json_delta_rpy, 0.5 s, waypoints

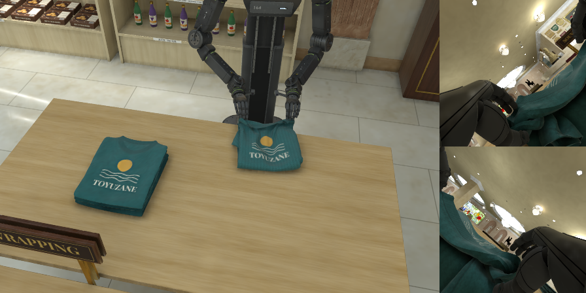R 493 -103 847, 76 12 -64, 64 10 77, 57, tips 13 4 105, 18 74 105, 3 74 105, -11 74 102, -23 73 92. L 491 92 846, 76 -9 -64, -64 9 -77, 37, tips 13 -14 105, 17 -63 105, 4 -64 105, -10 -58 102, -23 -60 92. Base. Camera 1880 -177 2055, -70 -2 -71, -4 100 1

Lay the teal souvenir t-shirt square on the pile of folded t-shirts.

{"right": {"position": {"x": -19.6, "y": -0.5, "z": -3.9}, "rotation": {"roll": -0.5, "pitch": 1.2, "yaw": 0.0}, "thumb": {"thumb_x": 0.3, "thumb_y": -0.1, "thumb_z": -0.1}, "index": {"index_x": -0.1, "index_y": -0.1, "index_z": 0.0}, "middle": {"middle_x": 0.0, "middle_y": 0.1, "middle_z": 0.0}, "ring": {"ring_x": -0.1, "ring_y": 0.0, "ring_z": 0.0}, "little": {"little_x": -0.2, "little_y": 2.6, "little_z": -1.1}}, "left": {"position": {"x": -20.8, "y": -0.3, "z": -3.0}, "rotation": {"roll": 0.0, "pitch": 1.2, "yaw": 0.0}, "grip": 0.43, "thumb": {"thumb_x": 0.0, "thumb_y": -1.4, "thumb_z": 0.0}, "index": {"index_x": 0.0, "index_y": 1.9, "index_z": 0.0}, "middle": {"middle_x": 0.0, "middle_y": 1.4, "middle_z": 0.0}, "ring": {"ring_x": 0.0, "ring_y": 1.3, "ring_z": 0.0}, "little": {"little_x": 0.0, "little_y": 1.2, "little_z": 0.0}}, "base": {"forward": -0.2, "left": -0.1, "turn_left": 0.0}}
